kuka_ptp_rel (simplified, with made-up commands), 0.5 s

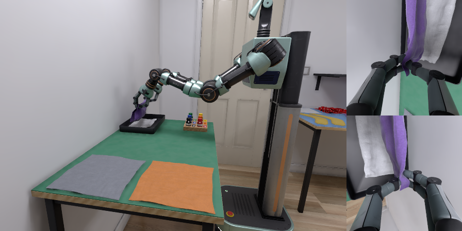R joints 46 -12 64 -4 -76 3, 755 -106 154, 55 14 -82, 83 0 56, 0, tips 0 -6 142, 12 6 144, -12 7 144. L joints 47 -14 63 -6 -75 5, 755 86 155, 56 -14 -82, -83 0 -56, 0, tips 0 11 142, 12 -2 145, -12 -3 144. Torso joints 669. Base. Camera 348 1180 386, 16 -96 -24, -99 -17 2

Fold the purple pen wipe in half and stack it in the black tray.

R: PTP_REL {A1 0.78, A2 0.84, A3 -8.69, A4 0.13, A5 15.80, A6 -0.47}
L: PTP_REL {A1 1.10, A2 1.08, A3 -9.32, A4 0.16, A5 16.01, A6 -0.31}
